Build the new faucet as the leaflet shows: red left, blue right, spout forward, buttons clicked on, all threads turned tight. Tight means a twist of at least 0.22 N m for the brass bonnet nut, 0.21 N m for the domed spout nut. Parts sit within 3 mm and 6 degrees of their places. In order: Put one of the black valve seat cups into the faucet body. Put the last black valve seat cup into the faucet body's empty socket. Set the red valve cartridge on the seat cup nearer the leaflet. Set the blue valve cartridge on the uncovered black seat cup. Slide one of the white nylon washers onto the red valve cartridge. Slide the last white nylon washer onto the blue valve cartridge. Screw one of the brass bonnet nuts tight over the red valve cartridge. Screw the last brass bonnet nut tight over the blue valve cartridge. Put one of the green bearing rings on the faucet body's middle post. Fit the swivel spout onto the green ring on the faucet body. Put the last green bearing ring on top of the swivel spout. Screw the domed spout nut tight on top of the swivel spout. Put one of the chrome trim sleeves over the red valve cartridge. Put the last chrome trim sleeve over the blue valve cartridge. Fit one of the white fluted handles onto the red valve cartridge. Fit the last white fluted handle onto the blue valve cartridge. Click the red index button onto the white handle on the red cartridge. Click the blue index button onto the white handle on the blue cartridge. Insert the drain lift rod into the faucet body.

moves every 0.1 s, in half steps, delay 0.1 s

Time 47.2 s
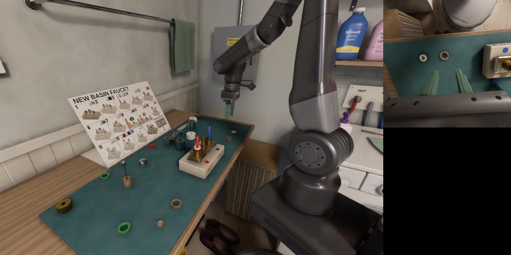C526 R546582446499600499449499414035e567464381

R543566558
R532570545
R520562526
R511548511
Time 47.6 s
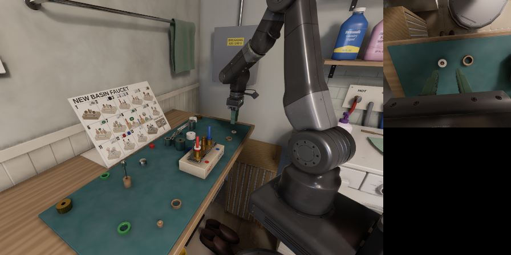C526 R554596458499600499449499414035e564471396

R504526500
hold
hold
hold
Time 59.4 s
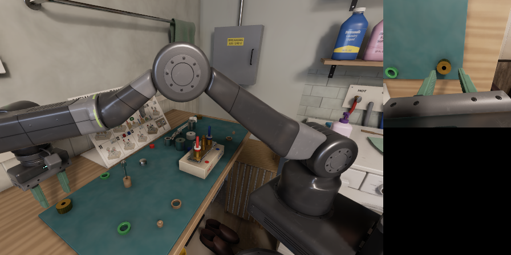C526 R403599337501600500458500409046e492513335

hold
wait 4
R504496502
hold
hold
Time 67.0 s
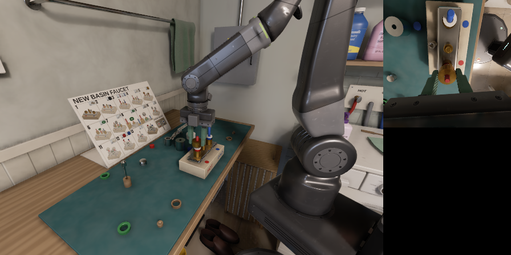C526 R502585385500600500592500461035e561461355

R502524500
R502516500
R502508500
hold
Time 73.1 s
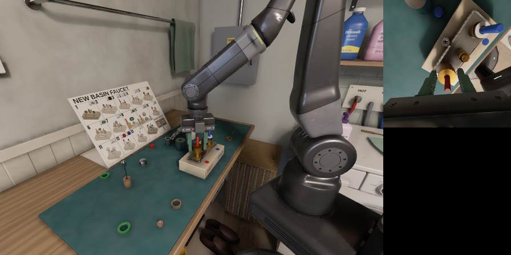C526 R503589385500600500593500536043e558462356

R500498500500392502500
R502498500500398502460
R502500500500438500460
R502500500500484500460
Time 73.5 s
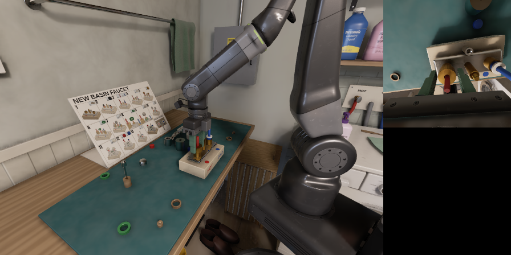C526 R503589385500600500544500590043e558462356

R500500500500510500500
R502498500500528500500
R502498500500562500490
R502498500500592500490
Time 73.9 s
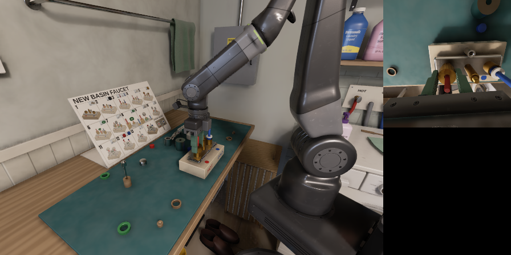C526 R503589385500600500555500583035e558462356

R502498500500606500490
R502498500500610500500
R502498500500610500500
R502498500500610500500
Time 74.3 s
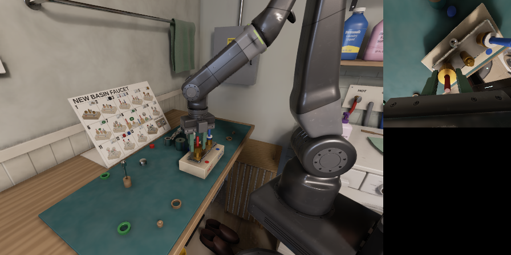C526 R502589385500600500598500519035e558462356

R502498500500610500500
R502498500500610500500
R502498500500608500500
R502498500500608500500
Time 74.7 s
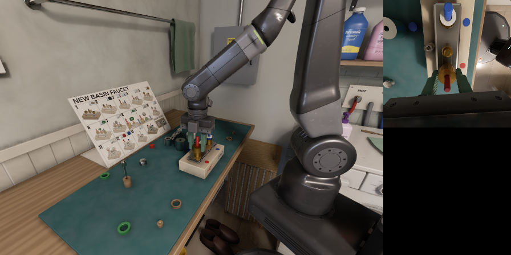C526 R502589385500600500580500440035e558462356

R502498500500610500500
R502498500500610500500
R502498500500610500500
R502498500500610500500
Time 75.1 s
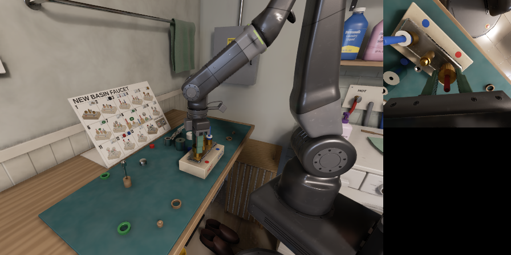C526 R502589385500600500510500401035e558462356

R502498500500610500500
R502498500500610500500
R502498500500610500500
R502498500500608500500
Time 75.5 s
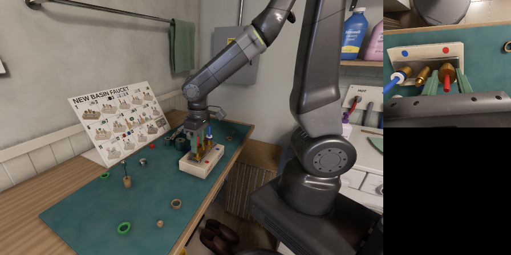C526 R502589385500600500433500425035e558462356

R502498500500608500500
R502498500500610500500
R502498500500610500500
R502498500500610500500
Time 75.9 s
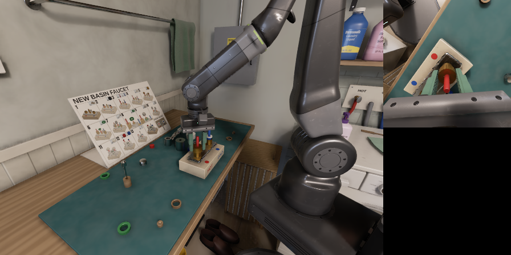C526 R502589385500600500400500498035e558462356

R502498500500610500500
R502498500500610500500
R502498500500610500500
R502498500500610500500
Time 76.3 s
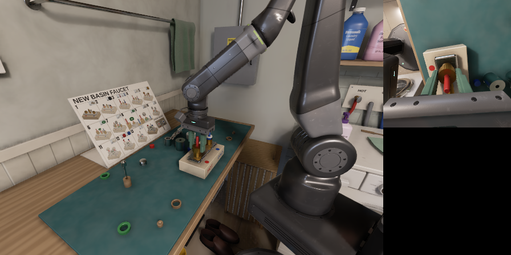C526 R503589385500600500431500573035e558462356

R502498500500610500500
R502498500500602500500
R502498500500562500500
R502498500500522500500
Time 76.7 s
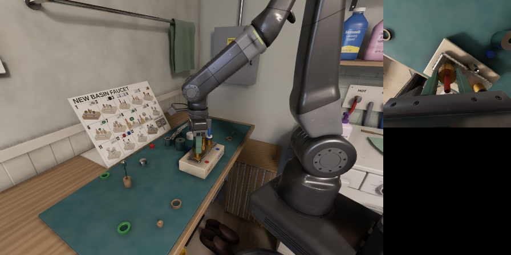C526 R503589385500600500501500600035e557462356

hold
hold
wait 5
R502498500500498500510
R502498500500494500508
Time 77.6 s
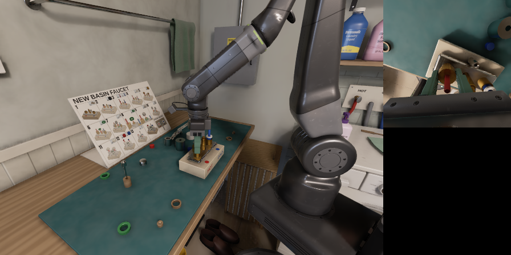C526 R503589385500600500504500600035e557462356

R502498500500486500500
R502498500500472500500
R502498500500438500500
R502498500500408500500
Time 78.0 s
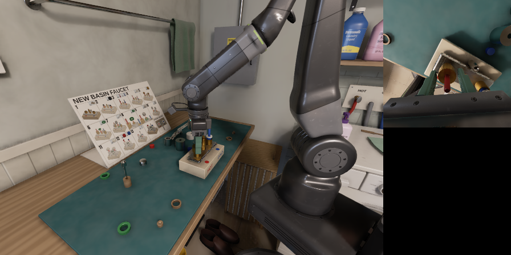C526 R503589385500600500478500598043e558462356

R502500500500394500500
R502500500500390500500
R502500500500390500500
R502498500500390500500
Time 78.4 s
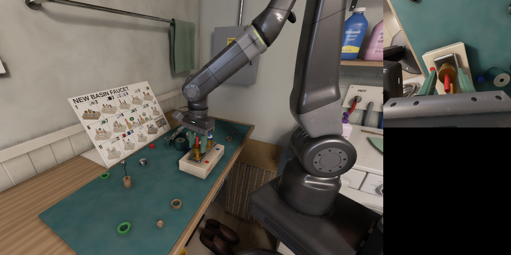C526 R503589385500600500414500551043e558462356

R502498500500392500500
R502500500500392500500
R500500500498390500500
R500500500498390500500
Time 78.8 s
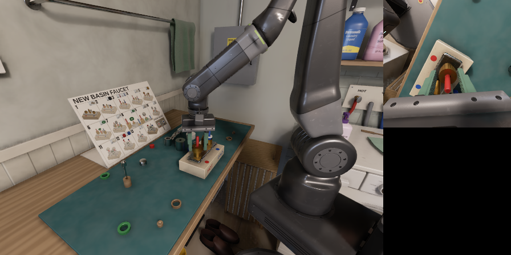C526 R503589385500600500404500471043e558462356

R502500500500390500500
R502498500500390500500
R502498500500392500500
R502500500500392500500
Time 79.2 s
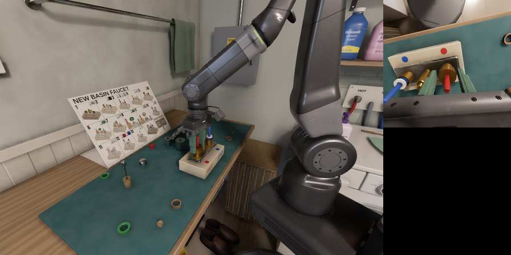C526 R503589385500600500456500410043e558462356

R502500500500390500500
R502498500500390500500
R502498500500390500500
R502500500500390500500
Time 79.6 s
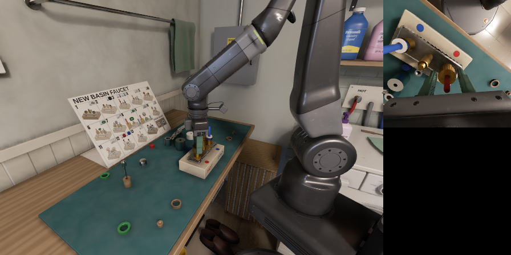C526 R503589385500600500537500407043e558462356

R500500500500392500500
R500500500500392500500
R502498500500390500500
R502498500500390500500
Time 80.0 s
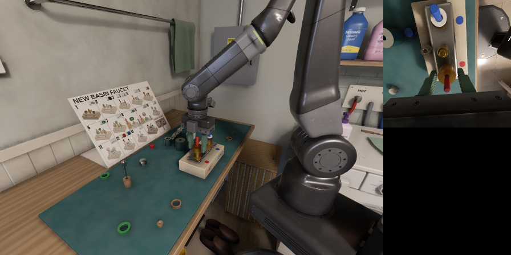C526 R503589385501600500594499465043e558462356

R502500500500392502500
R502500500500392500500
R502498502500390500500
R500498500500390500500
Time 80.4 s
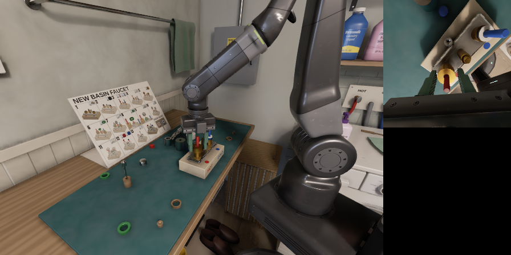C526 R503589385500600500589500545043e558462356

R502500500500390500500
R502500500500398500460
R502500500500440500460
R502498500500484500460
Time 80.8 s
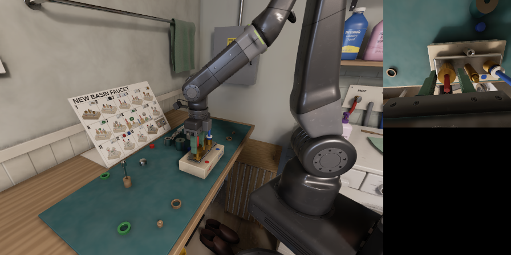C526 R503589385500600501542499591043e558462356

R502498500500510500500
R502498502500528500490
R502498502500562500490
R502498502500594500490
